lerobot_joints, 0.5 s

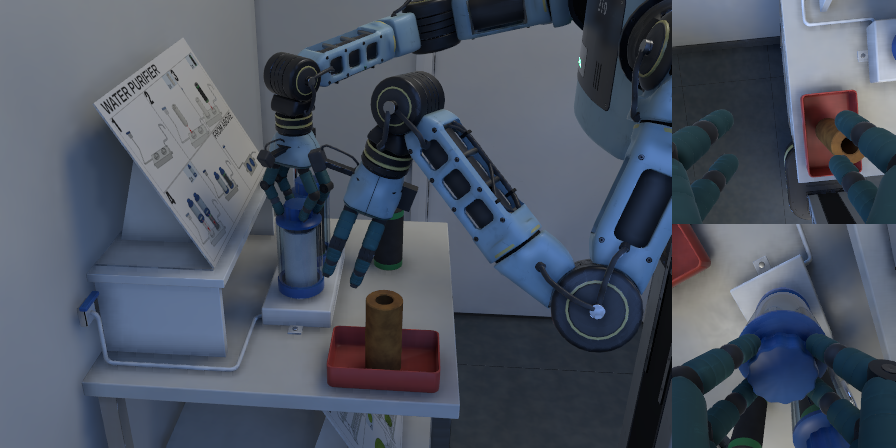R joints 75 16 -86 66 -103 84 -105, 550 -69 979, 0 0 -100, 91 -42 0, 31, tips 19 -24 132, 19 23 131, -19 23 132, -19 -26 132. L joints 14 20 -16 128 23 -115 113, 439 193 1036, 31 -4 -95, -11 -99 0, 70, tips 19 43 131, 19 -43 131, -19 -43 131, -19 43 131. Torso joints 817. Base. Camera 368 1013 1496, 10 -89 -45, -99 -10 -1
{"right_j1.pos": 75.2, "right_j2.pos": 15.6, "right_j3.pos": -86.0, "right_j4.pos": 65.6, "right_j5.pos": -103.4, "right_j6.pos": 84.1, "right_j7.pos": -104.8, "right_grip.pos": 27, "right_thumb_x.pos": 18.8, "right_thumb_y.pos": -23.5, "right_thumb_z.pos": 131.6, "right_index_x.pos": 18.6, "right_index_y.pos": 23.2, "right_index_z.pos": 131.4, "right_middle_x.pos": -18.6, "right_middle_y.pos": 23.4, "right_middle_z.pos": 131.9, "right_ring_x.pos": -18.6, "right_ring_y.pos": -25.7, "right_ring_z.pos": 132.1, "left_j1.pos": 13.9, "left_j2.pos": 20.4, "left_j3.pos": -15.8, "left_j4.pos": 128.0, "left_j5.pos": 22.6, "left_j6.pos": -115.2, "left_j7.pos": 112.5, "left_grip.pos": 62, "left_thumb_x.pos": 18.9, "left_thumb_y.pos": 42.9, "left_thumb_z.pos": 130.6, "left_index_x.pos": 18.6, "left_index_y.pos": -43.0, "left_index_z.pos": 130.9, "left_middle_x.pos": -18.6, "left_middle_y.pos": -43.0, "left_middle_z.pos": 131.0, "left_ring_x.pos": -18.6, "left_ring_y.pos": 43.0, "left_ring_z.pos": 130.8, "t1.pos": 817.2, "forward.pos": 0.0, "left.pos": 0.0, "turn_left.pos": 0.0}

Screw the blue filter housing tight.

{"right_j1.pos": 73.7, "right_j2.pos": 15.7, "right_j3.pos": -83.4, "right_j4.pos": 65.8, "right_j5.pos": -105.5, "right_j6.pos": 85.2, "right_j7.pos": -82.2, "right_grip.pos": 11, "right_thumb_x.pos": 18.9, "right_thumb_y.pos": -9.6, "right_thumb_z.pos": 125.7, "right_index_x.pos": 18.6, "right_index_y.pos": 0.1, "right_index_z.pos": 121.8, "right_middle_x.pos": -18.6, "right_middle_y.pos": 0.2, "right_middle_z.pos": 121.2, "right_ring_x.pos": -18.6, "right_ring_y.pos": -0.1, "right_ring_z.pos": 120.7, "left_j1.pos": 14.0, "left_j2.pos": 20.3, "left_j3.pos": -15.8, "left_j4.pos": 128.1, "left_j5.pos": 22.7, "left_j6.pos": -115.4, "left_j7.pos": 112.5, "left_grip.pos": 63, "left_thumb_x.pos": 18.9, "left_thumb_y.pos": 43.1, "left_thumb_z.pos": 130.6, "left_index_x.pos": 18.6, "left_index_y.pos": -43.3, "left_index_z.pos": 131.0, "left_middle_x.pos": -18.6, "left_middle_y.pos": -43.5, "left_middle_z.pos": 130.9, "left_ring_x.pos": -18.6, "left_ring_y.pos": 43.5, "left_ring_z.pos": 130.8, "t1.pos": 816.3, "forward.pos": 0.0, "left.pos": 0.0, "turn_left.pos": 0.0}
